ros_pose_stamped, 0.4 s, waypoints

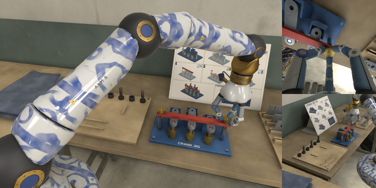R 468 -435 102, 0 1 -100, -9 -100 -1, 23, tips 0 -19 145, 18 8 145, -16 11 145. Base. Camera -106 -269 537, 81 20 -54, 24 -97 0
pose: {position: {x: 0.4676, y: -0.4351, z: 0.1020}, orientation: {x: -0.999, y: 0.047, z: 0.000, w: 0.003}}
gripper: {position: 0.0226}
thumb: {thumb_x: 0.0000, thumb_y: -0.0190, thumb_z: 0.1452}
index: {index_x: 0.0182, index_y: 0.0082, index_z: 0.1453}
middle: {middle_x: -0.0156, middle_y: 0.0105, middle_z: 0.1455}
base: {forward: 0.0000, left: 0.0000, turn_left: 0.000}

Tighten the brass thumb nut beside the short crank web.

pose: {position: {x: 0.4678, y: -0.4354, z: 0.1028}, orientation: {x: -0.994, y: 0.111, z: 0.000, w: 0.003}}
gripper: {position: 0.0077}
thumb: {thumb_x: 0.0010, thumb_y: 0.0021, thumb_z: 0.1334}
index: {index_x: -0.0134, index_y: 0.0026, index_z: 0.1272}
middle: {middle_x: 0.0032, middle_y: -0.0147, middle_z: 0.1275}
base: {forward: 0.0000, left: 0.0002, turn_left: 0.000}
